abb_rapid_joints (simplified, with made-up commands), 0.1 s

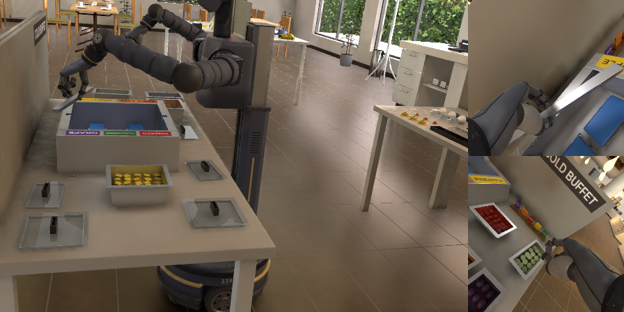R joints 87 100 -57 130 100 -78 17, 371 -369 220, -1 0 -100, 96 26 -1, 0, tips 32 78 94, 29 110 122, 5 40 64, -10 37 59, -22 37 54. L joints 94 57 -80 98 79 -69 25, 600 266 171, 0 0 -100, -96 30 0, 14, tips 15 -32 124, 23 -61 125, 6 -61 125, -10 -40 60, -21 -40 54. Torso joints 595. Base. Camera 503 1902 576, -26 -90 -34, -96 25 9
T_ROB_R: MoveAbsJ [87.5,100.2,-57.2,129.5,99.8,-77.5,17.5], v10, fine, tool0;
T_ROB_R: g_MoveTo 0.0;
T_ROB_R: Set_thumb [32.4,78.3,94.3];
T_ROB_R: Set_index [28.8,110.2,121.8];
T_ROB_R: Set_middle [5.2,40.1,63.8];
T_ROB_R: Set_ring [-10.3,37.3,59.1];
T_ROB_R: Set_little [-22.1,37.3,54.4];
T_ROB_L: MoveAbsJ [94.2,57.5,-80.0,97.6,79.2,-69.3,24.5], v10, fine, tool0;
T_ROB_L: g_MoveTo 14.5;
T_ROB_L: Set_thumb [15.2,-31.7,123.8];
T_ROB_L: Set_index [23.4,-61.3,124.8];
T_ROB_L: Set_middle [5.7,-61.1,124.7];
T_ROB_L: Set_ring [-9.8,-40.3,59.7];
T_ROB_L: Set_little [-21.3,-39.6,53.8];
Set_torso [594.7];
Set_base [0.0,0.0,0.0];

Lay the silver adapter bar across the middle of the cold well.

T_ROB_R: MoveAbsJ [87.7,100.0,-56.8,129.2,100.1,-78.1,17.5], v20, fine, tool0;
T_ROB_R: Set_thumb [32.4,78.4,94.1];
T_ROB_R: Set_index [28.7,110.2,121.8];
T_ROB_R: Set_middle [5.1,40.3,64.3];
T_ROB_R: Set_ring [-10.4,37.4,59.1];
T_ROB_R: Set_little [-21.8,37.3,54.2];
T_ROB_L: MoveAbsJ [94.7,61.5,-78.8,99.5,91.1,-68.0,5.8], v200, fine, tool0;
T_ROB_L: g_MoveTo 0.0;
T_ROB_L: Set_thumb [17.3,-54.9,115.1];
T_ROB_L: Set_index [21.7,-49.5,120.7];
T_ROB_L: Set_middle [5.3,-50.1,119.9];
T_ROB_L: Set_ring [-9.9,-41.3,57.6];
T_ROB_L: Set_little [-21.2,-40.4,52.4];
Set_torso [591.7];
